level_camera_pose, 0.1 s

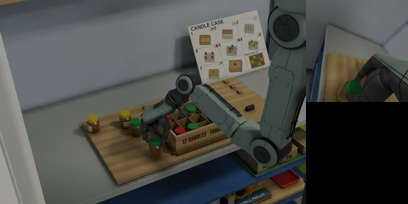R -36 932 1207, 0 100 0, -99 0 16, 20, tips 20 28 149, 21 82 150, 8 52 82, -14 49 73. Base. Camera 1860, -2 54 84, 100 5 0
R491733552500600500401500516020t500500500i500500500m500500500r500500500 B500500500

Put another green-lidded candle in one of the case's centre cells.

R492722553499600500401499516006t501515497i501486496m500500496r500501498
